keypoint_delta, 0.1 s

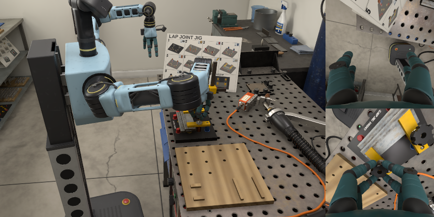R 147 674 1031, -1 100 -1, 59 1 81, 10, tips 20 -14 129, 19 12 129, -19 14 130, -19 -12 129. L -74 570 1526, 0 100 0, 27 0 -96, 112, tips 19 66 131, 19 -66 131, -19 -66 131, -19 66 131. Base. Camera 777, -1 53 85, 100 1 0

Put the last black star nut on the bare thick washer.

R500506501508501510495501494t499512495i501486494m501480491r501515493 L500500499500499500500499500 B500500500
